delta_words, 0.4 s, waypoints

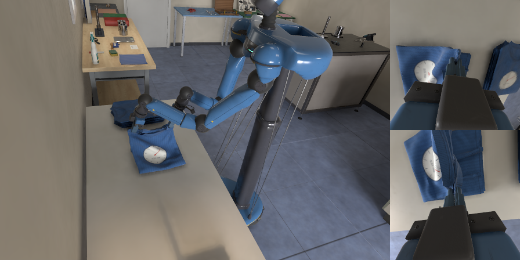R -58 882 1208, -34 93 -13, -33 1 94, 7. L -262 882 1133, -32 94 10, -30 -20 93, 5. Base. Camera 1061, 6 60 80, 99 -10 0

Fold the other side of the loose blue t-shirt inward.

R right 1 up 1 near 2 tipaway 0 close 1 L right 1 up 1 near 2 tipaway 0 close 5 B515464501
